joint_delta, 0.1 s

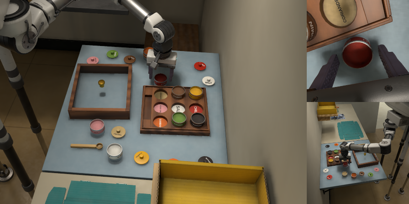R joints -54 99 103 105 84 75 56, 732 31 44, -1 0 -100, -97 26 1, 70. Torso joints 659. Base. Camera 573 -955 1026, 9 65 -75, 99 -11 2

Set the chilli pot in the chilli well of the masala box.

R502493508499508494499500
